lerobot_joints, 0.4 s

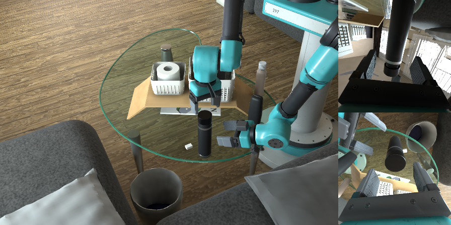R joints -18 76 72 -29 42 145, 730 16 248, 1 1 -100, 97 -24 0, 74. L joints 13 84 92 -70 -57 -8, 692 77 131, 48 -84 -26, 87 50 1, 74. Camera 1360 697 1031, -43 -62 -66, -79 61 -6
{"right_j1.pos": -18.0, "right_j2.pos": 76.2, "right_j3.pos": 71.6, "right_j4.pos": -28.8, "right_j5.pos": 41.9, "right_j6.pos": 145.0, "right_grip.pos": 79, "left_j1.pos": 12.9, "left_j2.pos": 84.3, "left_j3.pos": 91.9, "left_j4.pos": -70.5, "left_j5.pos": -56.7, "left_j6.pos": -7.8, "left_grip.pos": 79}

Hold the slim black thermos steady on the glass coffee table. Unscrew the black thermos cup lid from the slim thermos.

{"right_j1.pos": -16.7, "right_j2.pos": 80.8, "right_j3.pos": 68.6, "right_j4.pos": -30.2, "right_j5.pos": 40.0, "right_j6.pos": 145.3, "right_grip.pos": 79, "left_j1.pos": 7.8, "left_j2.pos": 90.3, "left_j3.pos": 81.8, "left_j4.pos": -67.8, "left_j5.pos": -54.8, "left_j6.pos": -3.4, "left_grip.pos": 79}
